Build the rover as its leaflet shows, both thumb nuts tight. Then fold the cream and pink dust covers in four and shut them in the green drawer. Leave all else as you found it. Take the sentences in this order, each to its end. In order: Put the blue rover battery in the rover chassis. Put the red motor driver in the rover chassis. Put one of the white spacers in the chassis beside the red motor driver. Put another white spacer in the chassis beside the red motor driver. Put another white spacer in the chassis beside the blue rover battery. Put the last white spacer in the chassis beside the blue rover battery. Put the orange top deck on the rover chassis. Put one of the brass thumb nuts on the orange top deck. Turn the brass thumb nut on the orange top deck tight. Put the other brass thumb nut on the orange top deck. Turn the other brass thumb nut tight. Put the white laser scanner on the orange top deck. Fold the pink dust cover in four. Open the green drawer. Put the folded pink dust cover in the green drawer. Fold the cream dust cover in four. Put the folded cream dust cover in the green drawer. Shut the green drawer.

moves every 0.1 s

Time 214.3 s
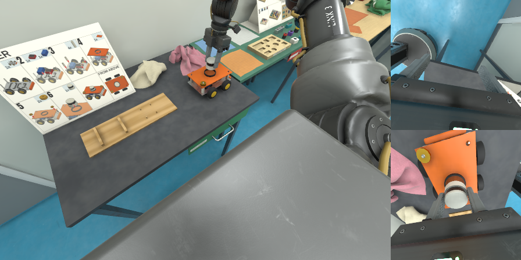C558 R515601407486599490560500420049e561519365 L357589255500600500434500576110e356504196 E464558

R499503500
R499506499
R499509499
R500510499
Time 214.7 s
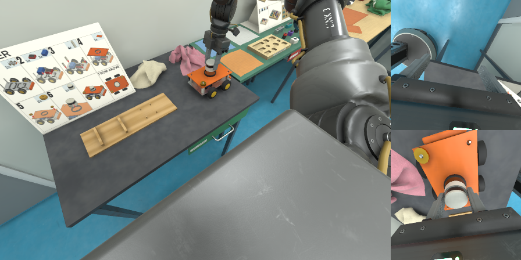C558 R514604406486599490560500420049e561520365 L357589255500600500434500576110e356504196 E464558

R500509500
R500507500
R500505500e499500500
R500504500e499499500
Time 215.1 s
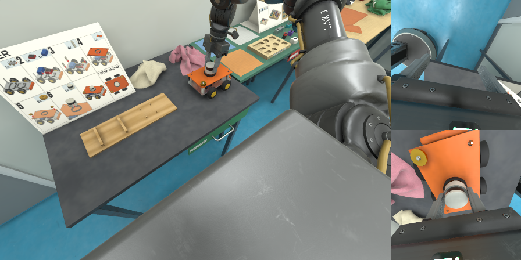C558 R514607406486599490560500420049e561522366 L357589255500600500434500576110e356504196 E464558

R500503500
R500504499
R500503499
R500502500
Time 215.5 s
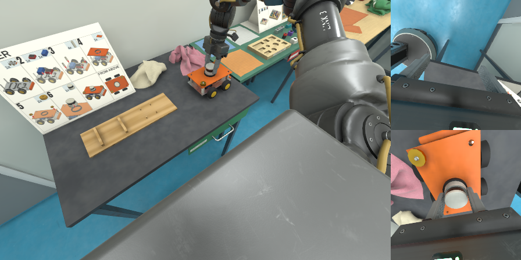C558 R514609406486599490560500420049e561522366 L357589255500600500434500576110e355504196 E464558

hold
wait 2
R500501500
R500502500
R500503500
